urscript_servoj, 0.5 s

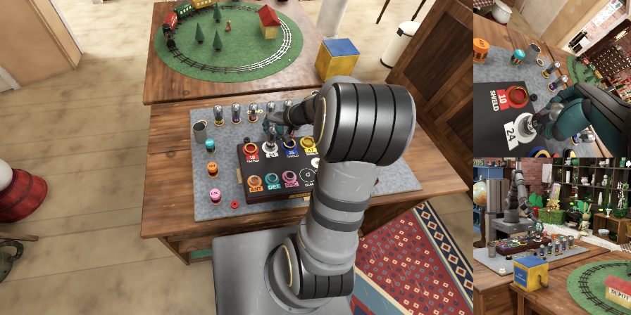R joints 5 17 -14 121 66 34 -102, 473 -40 137, 1 0 -100, 87 50 1, 27, tips 13 19 104, 18 58 105, 3 59 105. Torso joints 520. Base. Head -9 56. Camera 10 148 725, 55 -8 -83, -15 -99 0
servoj([0.0798, 0.2922, -0.2485, 2.1051, 1.1589, 0.5876, -1.7787])
rq_move(169)
set_thumb([0.013, 0.019, 0.104])
set_index([0.018, 0.058, 0.105])
set_middle([0.003, 0.059, 0.105])
set_torso([0.520])
set_base([0.000, 0.000, 0.0000])
set_head([-0.1502, 0.9803])

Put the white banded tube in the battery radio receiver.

servoj([0.0975, 0.3259, -0.2296, 2.1116, 1.2199, 0.5722, -1.8471])
rq_move(216)
set_thumb([0.013, 0.022, 0.104])
set_index([0.018, 0.056, 0.105])
set_middle([0.003, 0.057, 0.105])
